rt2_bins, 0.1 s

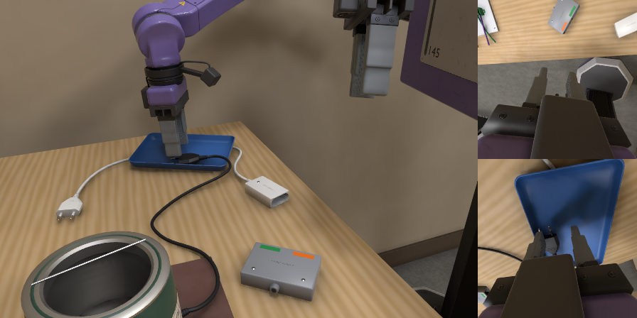R 606 -103 39, -5 1 -100, -25 -97 0, 44. L 369 178 214, 15 34 -93, -14 -92 -36, 34. Camera 579 595 344, -12 -89 -45, -99 15 -3

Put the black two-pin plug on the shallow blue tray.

0 124 121 141 128 128 128 136 128 128 128 128 128 128 164
